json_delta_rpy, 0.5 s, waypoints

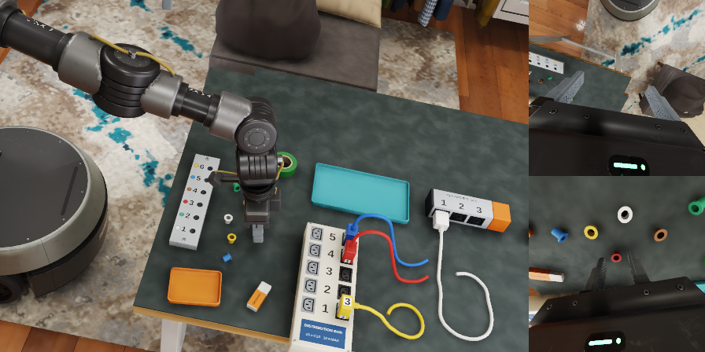R 699 -420 25, 15 0 -99, 0 100 0, 38. L 457 -3 289, 0 0 -100, 0 100 0, 110. Camera 585 -1223 1113, 8 65 -75, 99 3 14

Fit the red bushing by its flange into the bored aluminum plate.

{"right": {"position": {"x": -0.3, "y": 0.1, "z": -1.1}, "grip": 0.00}, "left": {"position": {"x": 0.0, "y": 0.1, "z": 0.0}}}
